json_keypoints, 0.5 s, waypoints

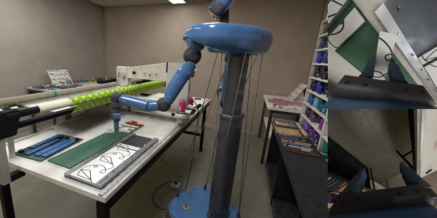R 335 -520 1064, 27 -32 -91, 96 20 22, 94. L 379 596 924, 1 0 -100, -94 35 0, 38. Base. Camera -846 1156 1422, 76 -60 -25, -61 -79 5
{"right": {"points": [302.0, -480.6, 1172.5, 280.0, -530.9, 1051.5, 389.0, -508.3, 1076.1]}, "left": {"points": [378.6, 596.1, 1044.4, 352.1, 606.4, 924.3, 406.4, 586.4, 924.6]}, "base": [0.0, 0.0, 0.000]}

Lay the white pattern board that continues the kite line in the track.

{"right": {"points": [302.1, -480.3, 1172.7, 280.1, -530.6, 1051.7, 389.1, -508.0, 1076.2]}, "left": {"points": [309.5, 581.5, 1041.4, 289.5, 566.9, 921.4, 329.8, 596.5, 921.4]}, "base": [0.1, -0.1, 0.000]}
